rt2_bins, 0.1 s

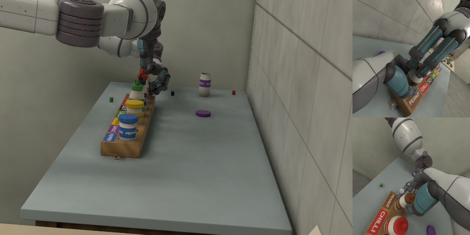R 579 428 153, 1 -1 -100, -15 99 -1, 42, tips 21 26 153, 34 89 154, 9 89 154. L 579 432 81, -32 -82 -47, -93 36 0, 41, tips 21 -27 153, 33 -88 155, 9 -90 155. Base. Camera 1040 -1432 554, -17 94 -29, 98 20 7

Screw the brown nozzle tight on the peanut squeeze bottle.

0 128 128 127 127 128 159 164 128 128 128 128 128 128 128 128 128 128 128 128 128 128 128 198 128 128 128 128 128 128 128 128 128 128 128 128
